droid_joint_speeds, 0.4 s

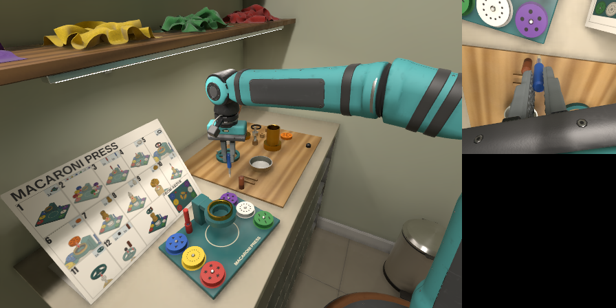R joints 14 1 97 0 82 59, 645 -147 157, 0 0 -100, 96 29 0, 12. Camera 337 404 559, 41 -75 -52, -89 -46 -4

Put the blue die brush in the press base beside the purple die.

[-0.28, -0.02, 0.11, 0.00, -0.09, 0.28, 1.00]
